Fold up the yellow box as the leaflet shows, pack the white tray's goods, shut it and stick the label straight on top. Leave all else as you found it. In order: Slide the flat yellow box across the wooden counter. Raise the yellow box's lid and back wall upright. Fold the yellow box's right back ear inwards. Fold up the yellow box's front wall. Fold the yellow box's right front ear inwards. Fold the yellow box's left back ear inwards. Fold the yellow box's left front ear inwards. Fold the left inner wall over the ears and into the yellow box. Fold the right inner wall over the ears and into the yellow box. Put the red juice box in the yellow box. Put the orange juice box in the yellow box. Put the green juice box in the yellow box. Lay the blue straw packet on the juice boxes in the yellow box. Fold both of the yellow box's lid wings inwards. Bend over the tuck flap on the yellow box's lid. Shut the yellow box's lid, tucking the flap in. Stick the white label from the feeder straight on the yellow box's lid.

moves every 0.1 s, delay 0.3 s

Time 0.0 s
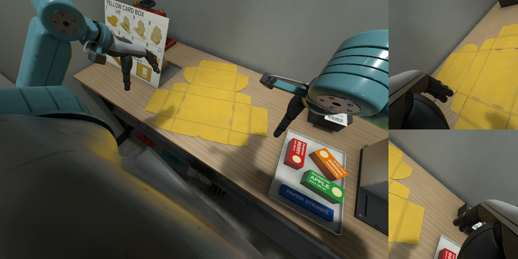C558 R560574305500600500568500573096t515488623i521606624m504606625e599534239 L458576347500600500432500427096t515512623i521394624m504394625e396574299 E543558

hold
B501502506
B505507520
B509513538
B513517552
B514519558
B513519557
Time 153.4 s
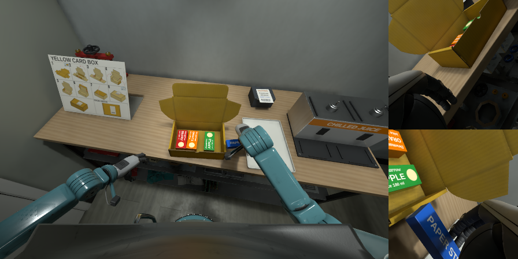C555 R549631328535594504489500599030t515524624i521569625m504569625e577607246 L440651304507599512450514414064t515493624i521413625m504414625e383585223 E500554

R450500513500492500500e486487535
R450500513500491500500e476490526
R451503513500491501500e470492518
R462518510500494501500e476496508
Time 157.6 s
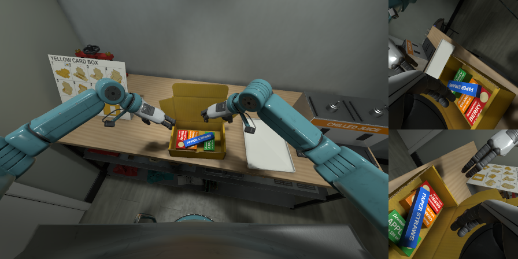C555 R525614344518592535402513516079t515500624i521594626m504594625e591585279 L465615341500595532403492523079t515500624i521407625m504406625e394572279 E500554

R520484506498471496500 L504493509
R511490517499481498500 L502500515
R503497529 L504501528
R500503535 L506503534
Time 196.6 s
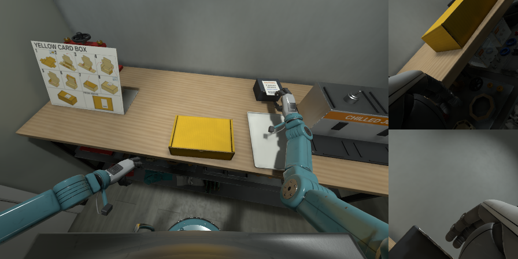C555 R601621384504553585502415553031t515524624i521570625m504570625e571600267 L439646298507599512451514414052t515487624i521419626m504420625e375575225 E500554

R500501511
R500501504
hold
hold
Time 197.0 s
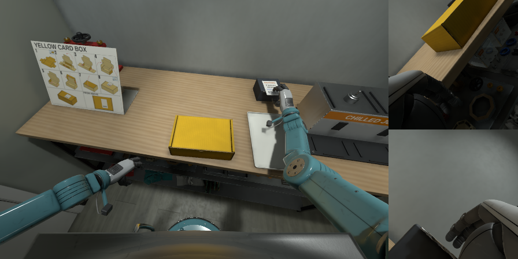C555 R601622391504553585502415553031t515524624i521570625m504570625e574592278 L439646298507599512451514414052t515487624i521419626m504420625e375575225 E500554

Rt500502500i500497500m500497500
R500500500t500504500i500495500m500495500
Ri500495500m500495500
Rt500504500i500494500m500495500
Rt500503500i500494500m500495500
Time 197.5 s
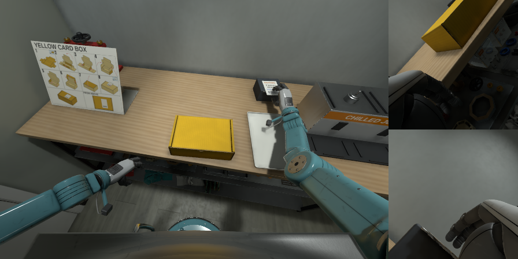C555 R601622392504553585502415553030t515524624i521569625m504569625e574590279 L439646298507599512451514414052t515487624i521419626m504420625e375575225 E500554

Rt500503501i500494500m500495500
Rt499503501i500494500m500495500
Rt499504500i500494500m500495500
Rt500506500i500499500m500495500
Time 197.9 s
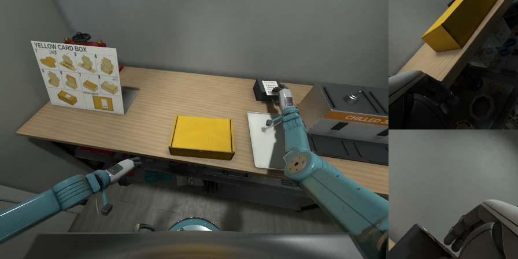C555 R601622392504553585502415553018t516529624i521562626m504563625e574590279 L439646298507599512451514414052t515487624i521419626m504420625e375575225 E500554

Rt500506499i500500499
Rt500506500m500500499
Rt500505500m500500499
Rt500504500
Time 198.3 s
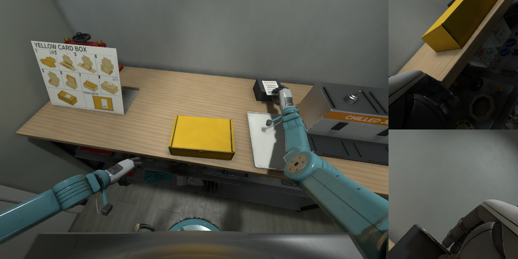C554 R601622392504553585502415553009t515533625i521558626m504558626e574590279 L439646298507599512451514414052t515487624i521419626m504420625e375575225 E500554

hold
Rt500504498i500497499m500497499
Rt501506498i500495499m500496499
hold
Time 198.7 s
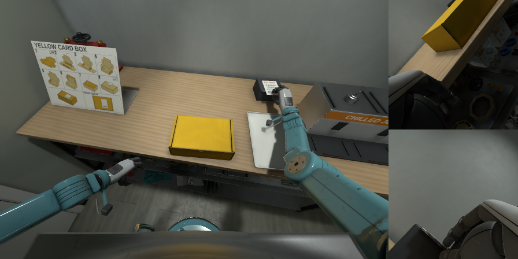C555 R601622392504553585502415553004t515540625i521558625m504559626e574590279 L439646298507599512451514414052t515487624i521419626m504420625e375575225 E500554

Rm500495498
Ri499495498
R500500500500500500500t500505498
R500495498502500500500t500506498i499495498
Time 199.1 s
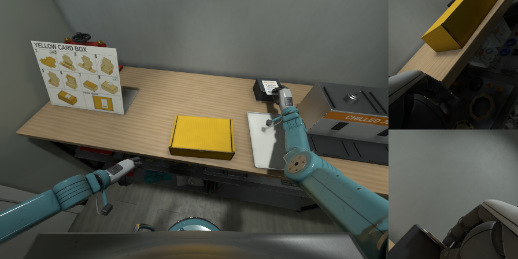C554 R601622392504553585502415553002t515541624i521558626m504559626e574590279 L439646298507599512451514414052t515487624i521419626m504420625e375575225 E500554

R500490496504500500500t500507497i500494498m501495498
R500487495504500500500t501507497i500494498
R500485493504500500500
R501480487501500500500
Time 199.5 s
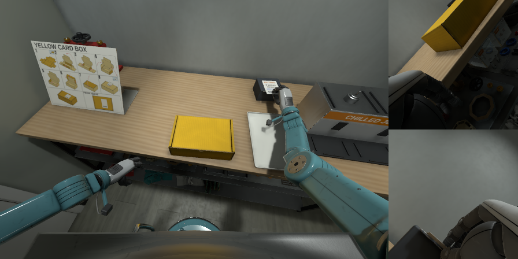C555 R601621392504552585502415552000t515542624i521557625m504557625e574591279 L439646298507599512451514414052t515487624i521419626m504420625e375575225 E500554

R501475479497500500500e507526460
R499473475496500500500e521523454
R496478477e526513461
R498482480500500501500e528505468
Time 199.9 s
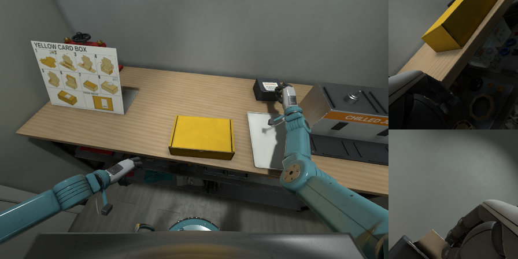C555 R602615388504549587502413549000t515544623i521555625m505555625e572596273 L439646298507599512451514414052t515487624i521419626m504420625e375575224 E500554

R499485481500500501500e536498471
R499482483e557484472
R493483478500499500500e570469472
R485486468499498500500e560468470
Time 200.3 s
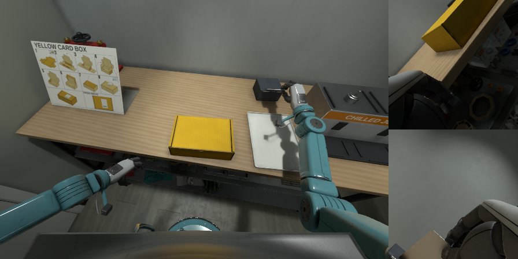C555 R601606379505552585502415552000t515544623i521555625m505555625e582602256 L439645298507599512451514414052t515487624i521419626m504420625e375574225 E500554

R471490469500497500500
R457496482500496500500
R450500494500495500500
R448502498501495500500
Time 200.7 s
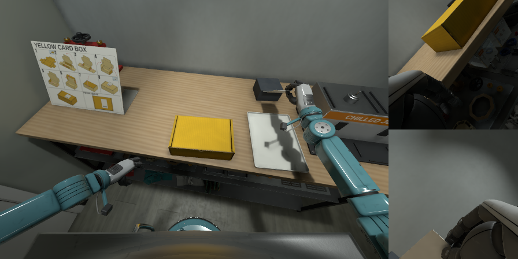C555 R598599368504553585502415553000t515544623i521555625m505555625e607592244 L439645298507599512451514414052t515487624i521419626m504420625e375575225 E500554

R459501498501496500500
R479500499
hold
hold
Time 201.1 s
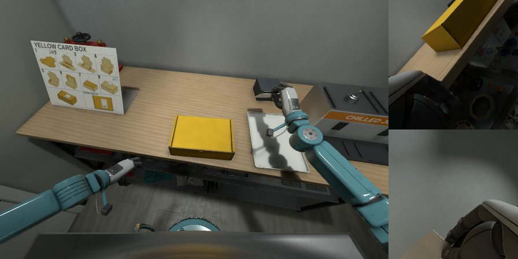C555 R578598363498553585499415552000t515544623i521555625m505555625e608592243 L439645298507599512451514414052t515487624i521419626m504420625e375574225 E500554

hold
hold
hold
R501500500
